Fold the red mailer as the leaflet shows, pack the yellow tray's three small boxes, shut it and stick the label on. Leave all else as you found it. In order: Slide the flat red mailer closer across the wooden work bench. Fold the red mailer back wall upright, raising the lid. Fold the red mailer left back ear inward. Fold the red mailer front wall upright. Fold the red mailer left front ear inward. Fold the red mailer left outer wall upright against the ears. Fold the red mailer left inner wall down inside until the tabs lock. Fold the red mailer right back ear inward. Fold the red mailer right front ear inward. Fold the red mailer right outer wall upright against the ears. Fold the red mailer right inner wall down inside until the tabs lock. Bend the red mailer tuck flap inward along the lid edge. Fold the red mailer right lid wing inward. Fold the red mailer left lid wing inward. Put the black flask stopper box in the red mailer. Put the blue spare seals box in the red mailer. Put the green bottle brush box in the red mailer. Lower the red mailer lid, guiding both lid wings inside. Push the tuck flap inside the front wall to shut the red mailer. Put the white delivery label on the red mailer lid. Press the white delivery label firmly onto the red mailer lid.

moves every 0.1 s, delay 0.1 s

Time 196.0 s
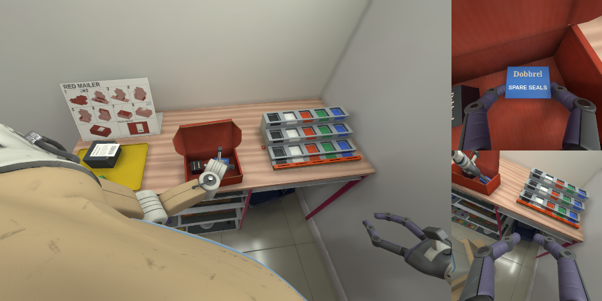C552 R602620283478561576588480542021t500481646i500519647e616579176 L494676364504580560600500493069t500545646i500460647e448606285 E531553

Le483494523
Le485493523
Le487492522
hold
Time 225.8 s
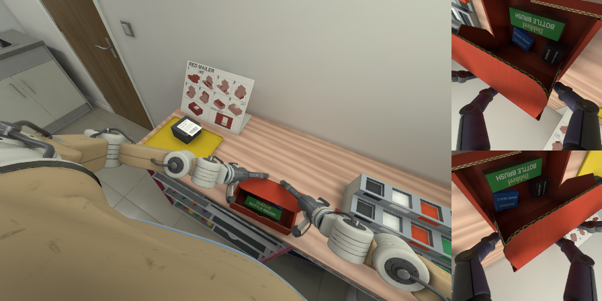C552 R558638309489569572429444543091t500446646i500554647e612583222 L525638326564569533424556532091t500554646i500447647e422586318 E531553

R493519483506490493500 L490519484509509499500
R494518485505491493500 L491518485509509500500
R496511490503495495500i500498500 L495511490506506500500
R498503495 L498503495
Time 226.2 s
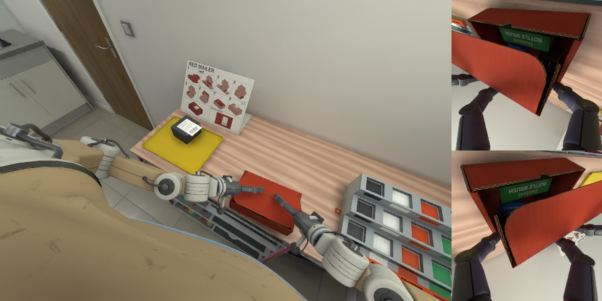C552 R555646303485564575420448529091t500447646i500554647e612585217 L521646320569565533429551548091t500553646i500446647e418588313 E531553

hold
Ri500497500 L500499499
Li500502499
hold
R499499499 Li500503500
L501499498
hold
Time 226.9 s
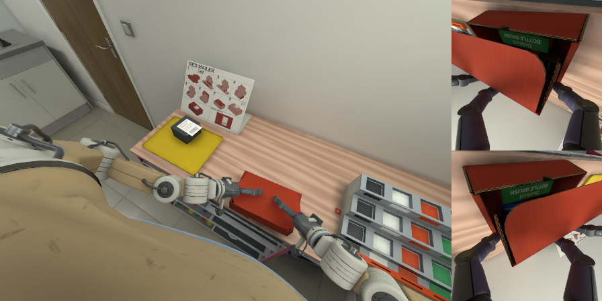C552 R555646302486564575419449529090t500447646i500553646e612586216 L521646320569564533429551549090t500553646i500446646e417589312 E531553

Rt500501500
hold
hold
L492483504496499498500e490485511
L486468509491499496500t500499501e480471520
